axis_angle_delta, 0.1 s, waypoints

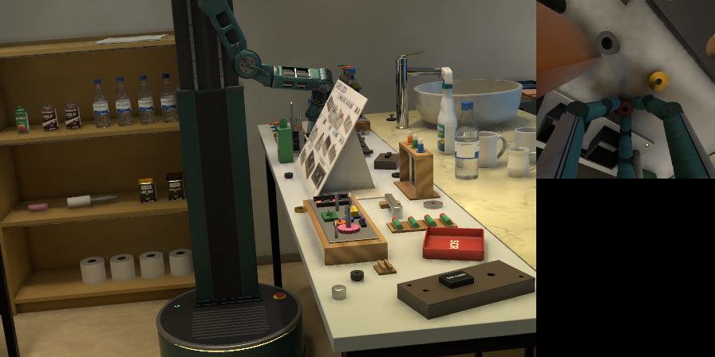R -26 369 835, 0 0 -100, 99 10 0, 20, tips 0 -18 152, 16 9 152, -16 9 152. Base. Camera 2360 29 1373, -96 6 -26, 8 99 -7

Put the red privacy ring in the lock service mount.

position: 0.0 0.0 0.0; gripper: 0.5; thumb: 0.0 0.7 -0.3; index: -1.0 -0.5 -0.5; middle: 1.0 -0.5 -0.5
base: 0.0 0.0 0.0
